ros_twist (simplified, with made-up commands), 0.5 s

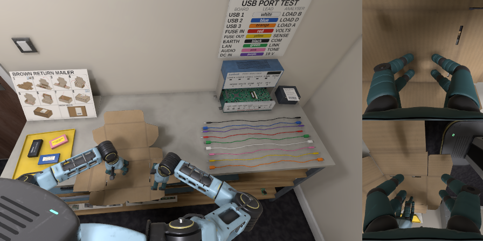R 375 -153 930, 9 30 -95, -100 2 -9, 70, tips 19 -43 131, 19 43 131, -19 43 131, -19 -43 131. L 457 47 867, 1 0 -100, -2 100 0, 32, tips 18 24 130, 19 -24 131, -19 -25 131, -19 25 131. Base. Camera 36 -216 1849, 59 -7 -80, -8 -100 3

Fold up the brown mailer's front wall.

right_twist: {linear: {x: -0.078, y: 0.094, z: -0.114}, angular: {x: -0.37, y: -1.06, z: -0.17}}
right_gripper: {position: 0.070}
right_thumb: {thumb_x: 0.000, thumb_y: 0.000, thumb_z: 0.000}
right_index: {index_x: 0.000, index_y: 0.000, index_z: 0.000}
right_middle: {middle_x: 0.000, middle_y: 0.000, middle_z: 0.000}
right_ring: {ring_x: 0.000, ring_y: 0.000, ring_z: 0.000}
left_twist: {linear: {x: 0.000, y: 0.001, z: 0.000}, angular: {x: 0.00, y: 0.00, z: 0.00}}
left_gripper: {position: 0.035}
left_thumb: {thumb_x: 0.000, thumb_y: 0.000, thumb_z: 0.000}
left_index: {index_x: 0.000, index_y: -0.002, index_z: 0.000}
left_middle: {middle_x: 0.000, middle_y: 0.000, middle_z: 0.000}
left_ring: {ring_x: 0.000, ring_y: 0.000, ring_z: 0.000}
cmd_vel: {linear: {x: 0.000, y: 0.000}, angular: {z: 0.000}}
